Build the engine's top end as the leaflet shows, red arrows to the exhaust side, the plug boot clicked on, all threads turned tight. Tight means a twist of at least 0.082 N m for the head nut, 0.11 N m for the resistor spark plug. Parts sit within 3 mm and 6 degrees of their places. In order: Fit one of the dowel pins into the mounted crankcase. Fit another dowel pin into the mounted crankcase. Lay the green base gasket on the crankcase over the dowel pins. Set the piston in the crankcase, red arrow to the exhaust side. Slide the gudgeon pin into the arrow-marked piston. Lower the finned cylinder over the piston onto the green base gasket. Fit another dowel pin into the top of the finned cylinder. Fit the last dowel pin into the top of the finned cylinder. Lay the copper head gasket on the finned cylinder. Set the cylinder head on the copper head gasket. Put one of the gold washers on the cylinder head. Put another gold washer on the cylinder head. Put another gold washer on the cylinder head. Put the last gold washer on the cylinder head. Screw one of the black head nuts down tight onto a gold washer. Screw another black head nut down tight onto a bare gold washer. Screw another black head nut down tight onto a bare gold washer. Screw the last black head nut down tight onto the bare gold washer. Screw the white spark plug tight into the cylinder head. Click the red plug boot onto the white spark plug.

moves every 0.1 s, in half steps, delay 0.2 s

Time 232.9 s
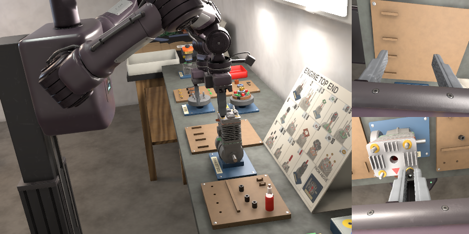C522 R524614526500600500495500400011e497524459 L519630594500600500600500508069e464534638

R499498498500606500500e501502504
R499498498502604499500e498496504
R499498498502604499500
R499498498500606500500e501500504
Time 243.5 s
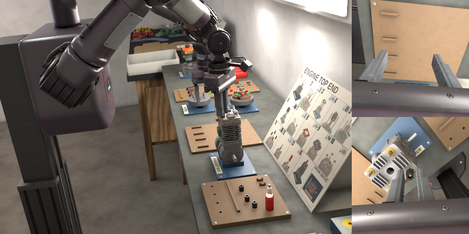C522 R524615526500600500453500411018e487511466 L519630594500600500600500508069e464534638

R499500498502396499500e502502503
R499498498500396500500e504504502
R498498497500396500500
R498500497500396500500e502502503
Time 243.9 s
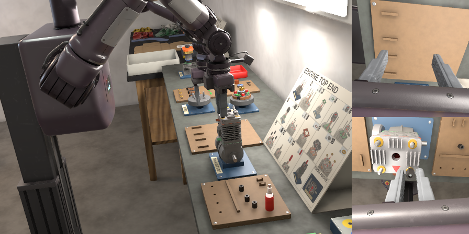C522 R524615526500600500532500405018e485508468 L519630594500600500600500508069e464534638

R498498497500394500500e509506498
R499498498500394500500e502502503
R499500498500394500500e501502504
R496500498500396500500e501502504
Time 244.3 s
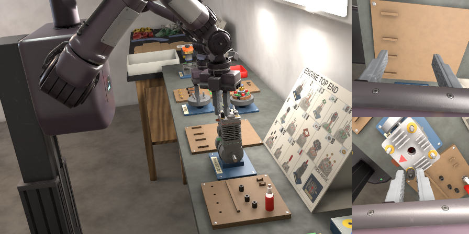C522 R524615526500600500590500457018e485508467 L519630594500600500600500508069e464534638

R498498497500396500500e502502503
R498498497500394500500e506504501
R499500498500394500500e504502505
R499500498500402500500e502502506
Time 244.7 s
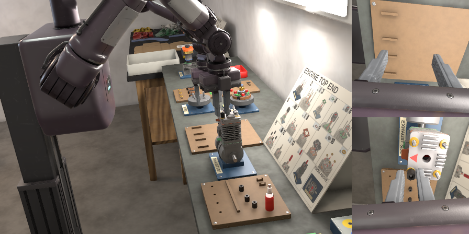C522 R524615526500600500594500535018e485508468 L519630594500600500600500508069e464534638

R498498497500440500500
R496498498500480500500
hold
R498498497500500500482
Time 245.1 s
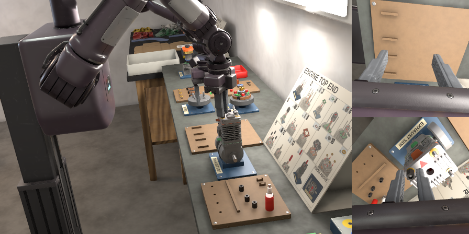C522 R524615526500600500552500585018e485508468 L519630594500600500600500508069e464534638

hold
hold
R499500498
hold
hold
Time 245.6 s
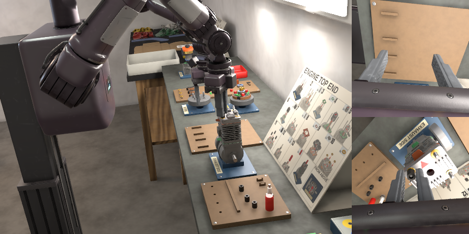C522 R524615526500600500551500586017e485508468 L519630594500600500600500508069e464534638

R498500497500508500500
R498500497500544500500
R498500497500584500500
R498500497500602500500
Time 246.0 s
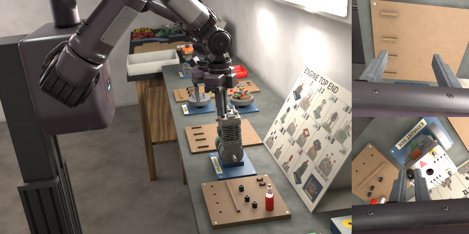C522 R524615526500600500557500582011e485508468 L519630594500600500600500508069e464534638

R498500497500606500500
R498500497500606500500
R498500497502604499500
R496500495502604499500
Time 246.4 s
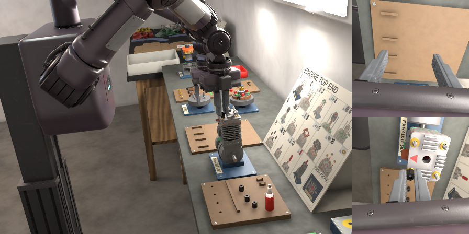C522 R524615526500600500598500519011e489513464 L519630594500600500600500508069e464534638

R496500495500606500500
R496500495500606500500e516524495
R495500496500604500500
R495500496500604500500
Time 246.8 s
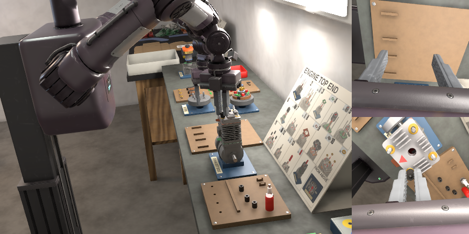C522 R524615526500600500582500443011e494519461 L519630594500600500600500508069e464534638

R495500496500606500500
R495498496502606499500e506512501
R495498496502604499500e500500503
R495498496501604502500e499498506
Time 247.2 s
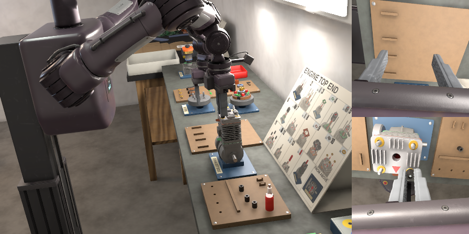C522 R524615526500600500515500401011e497524459 L519630594500600500600500508069e464534638

R496498498501606502500e502500506
R496498498500606500500e505506504
R496498498500604500500e501502504
R496498498500604500500e501502504
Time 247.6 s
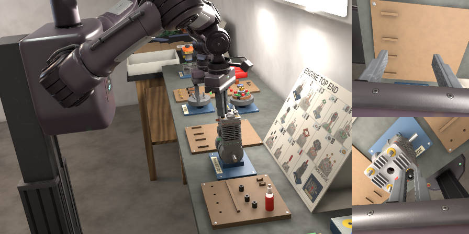C522 R524615526500600500439500421011e496524459 L519630594500600500600500508069e464534638

R496498498500604500500e501500504
R496498498502606499500e501500504
R496498498502606499500e500498503
R496498498500604500500
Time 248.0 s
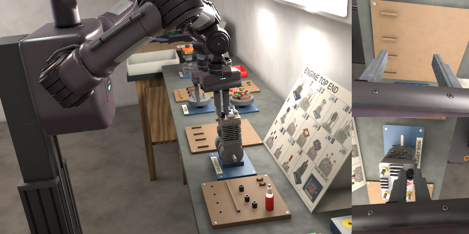C522 R524615526500600500401500488011e497524459 L519630594500600500600500508069e464534638

R496498498500604500500e501502504
R496498498503606500500e500500503
R496498498502598499510
R498498497500560500507
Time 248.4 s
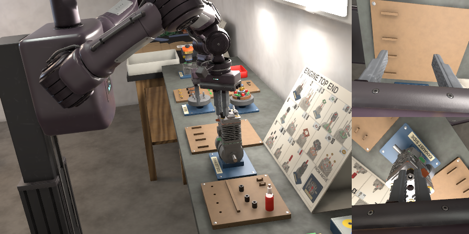C522 R524615526500600500423500564011e497524459 L519630594500600500600500508069e464534638

hold
hold
hold
hold
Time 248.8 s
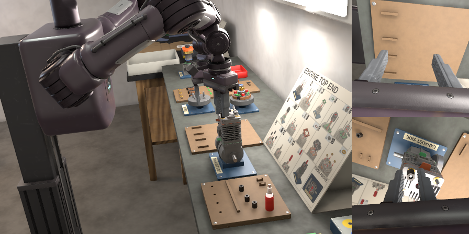C522 R524615526500600500451501587021e497526458 L519630594500600500600500508069e464534638

hold
hold
R496498498500456500500
R496498498500412500500e490480507
R497498500500396500500
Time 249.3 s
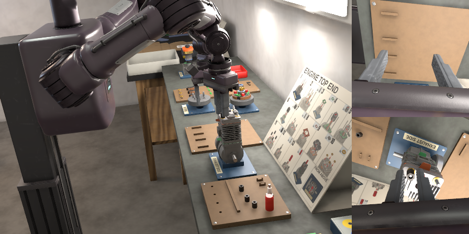C522 R524615526500600500447500585018e498526458 L519630594500600500600500508069e464534638

R499500498500396500500e488478511
R498500497500396500500
R498498497500394500500e486476511
R498498497500394500500
